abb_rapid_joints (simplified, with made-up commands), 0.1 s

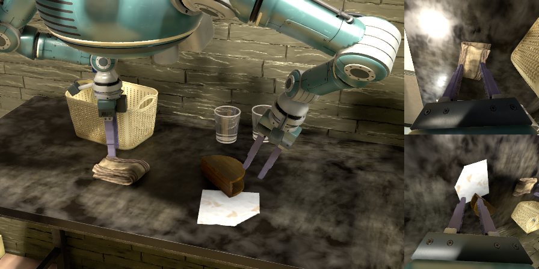R joints 57 56 -105 108 74 -41 36, 226 -139 113, -7 39 -92, -28 88 39, 28. L joints -27 46 -28 126 23 -77 -4, 116 211 78, -1 -5 -100, 75 66 -4, 40. Torso joints 682. Camera -572 -690 682, 67 59 -45, 67 -74 1
T_ROB_R: MoveAbsJ [57.0,55.6,-105.0,108.1,74.2,-40.7,35.5], v10, fine, tool0;
T_ROB_R: g_MoveTo 28.0;
T_ROB_L: MoveAbsJ [-26.8,46.1,-28.3,125.8,23.4,-76.5,-4.1], v10, fine, tool0;
T_ROB_L: g_MoveTo 39.7;
Set_torso [682.0];

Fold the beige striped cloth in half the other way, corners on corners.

T_ROB_L: MoveAbsJ [-30.7,45.4,-24.2,124.9,24.6,-73.5,1.8], v200, fine, tool0;
T_ROB_L: g_MoveTo 35.8;
